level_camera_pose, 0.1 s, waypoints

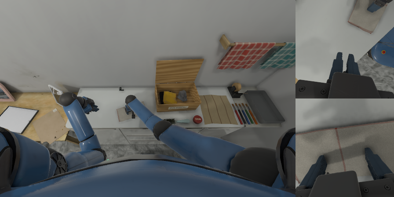R -124 866 419, -5 99 13, 93 0 36, 88. L -357 693 353, 18 95 26, 55 12 -82, 13. Base. Head 0 58. Camera 882, 0 85 53, 100 0 0
R469717355495599513593500536088 L411673338518595526555512418013 B500500500 E500500

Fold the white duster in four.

R471717354492599512583500555088 B500499500 E502500
